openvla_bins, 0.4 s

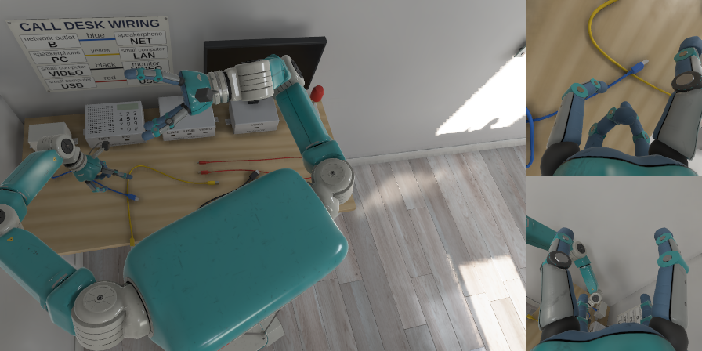R -220 -132 666, -95 24 -20, -30 -86 42, 126, tips 0 -73 123, 72 0 123, 0 72 123, -72 0 123. L -501 18 1175, 26 44 86, 97 -9 -24, 63, tips 0 93 110, 22 0 124, 0 17 79, -22 0 124. Base. Camera 1196, 15 -44 -89

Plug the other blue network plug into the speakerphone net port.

128 128 128 128 128 128 255 128 128 128 128 128 128 128 128 128 128 128 128 145 145 140 123 148 175 127 128 128 128 128 128 128 128 128 128 128 128 128 128 128 128
